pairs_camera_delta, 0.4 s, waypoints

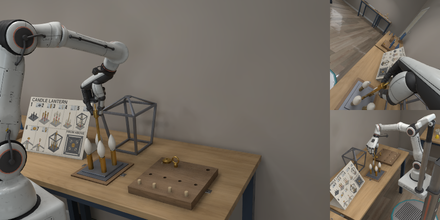R -304 5 1403, 5 95 31, -85 -13 52, 7, tips 19 45 177, 25 84 179, 9 64 99, -14 59 88, -31 58 79. Base. Camera 680, -6 -95 -31

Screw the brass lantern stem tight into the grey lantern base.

position x=+0 y=+0 z=-1 rotation rx=+0.0 ry=+0.1 rz=+0.0 grip=+6 thumb thumb_x=+2 thumb_y=-5 thumb_z=+0 index index_x=-2 index_y=+5 index_z=+0 middle middle_x=+0 middle_y=+0 middle_z=+0 ring ring_x=+0 ring_y=+0 ring_z=-1 little little_x=+1 little_y=+0 little_z=+0 | base forward=+0 left=+0 turn_left=+0.0
